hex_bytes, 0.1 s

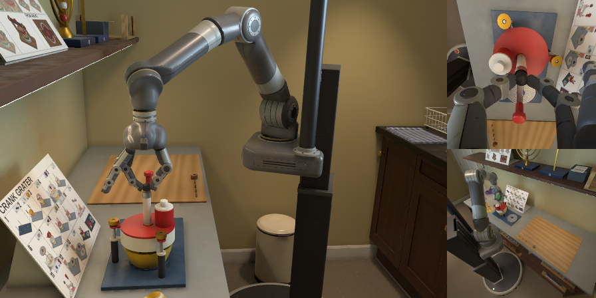R -201 420 1079, 0 100 0, -99 0 -10, 13, tips 0 -19 175, 30 104 173, 0 17 177, -30 101 174. Base. Camera 672, 1 28 96, 100 -3 0

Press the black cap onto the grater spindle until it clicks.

80C802803800800800FF38008008008007CC826800800800800800800800800800
